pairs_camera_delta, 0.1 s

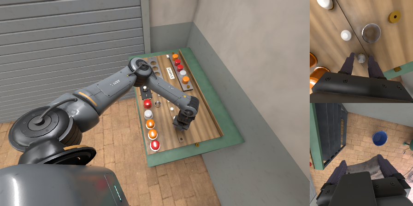R 357 472 383, 0 48 87, 57 72 -40, 94. L 161 166 796, 0 48 88, 90 39 -21, 42. Base. Head 55 61. Camera 831, 0 -48 -87

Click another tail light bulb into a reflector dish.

R: position x=+0 y=+0 z=+0 | L: position x=+0 y=+3 z=+6 rotation rx=+0.0 ry=+0.1 rz=+0.0
